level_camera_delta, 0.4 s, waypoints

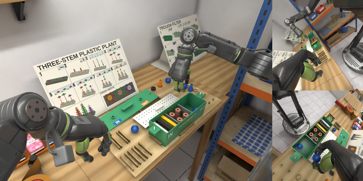R 216 481 685, 30 92 27, -58 40 -71, 28, tips 15 25 124, 24 68 125, 6 69 125, -10 43 56, -22 41 51. L -101 412 285, 1 100 0, -73 0 -68, 20, tips 15 -30 124, 24 -64 126, 6 -65 126, -10 -40 66, -21 -39 60. Base. Camera 614, 0 60 80, 100 0 0

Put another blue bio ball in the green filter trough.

R531500470513436492485t501508498i499496499m500496499r500500500l501499500 L500500499500500500499t500500500i500501500m500500500r500500500l500500500 B500500500
